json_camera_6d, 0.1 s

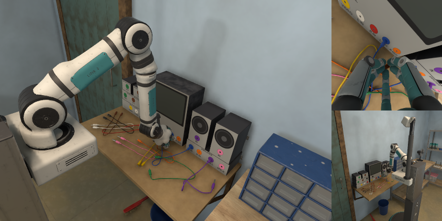R 11 154 1166, 34 31 89, 64 62 -46, 17, tips 0 -16 146, 15 -5 146, 9 13 147, -13 13 147, -10 -7 144. Base. Camera 853, 7 -83 -55
{"arm": {"position": [0.011, 0.154, 1.166], "rotation": [0.689, -0.724, -0.010, 0.640, 0.616, -0.459], "gripper": 0.017, "thumb": [0.000, -0.016, 0.146], "index": [0.015, -0.005, 0.146], "middle": [0.009, 0.013, 0.147], "ring": [-0.013, 0.013, 0.147], "little": [-0.010, -0.007, 0.144]}, "base": [0.000, 0.000, 0.000]}

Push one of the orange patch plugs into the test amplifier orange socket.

{"arm": {"position": [0.037, 0.161, 1.191], "rotation": [0.732, -0.677, -0.075, 0.547, 0.651, -0.526], "gripper": 0.012, "thumb": [0.000, -0.016, 0.146], "index": [0.015, -0.005, 0.146], "middle": [0.010, 0.012, 0.146], "ring": [-0.011, 0.000, 0.141], "little": [-0.007, 0.006, 0.140]}, "base": [0.000, 0.000, 0.000]}
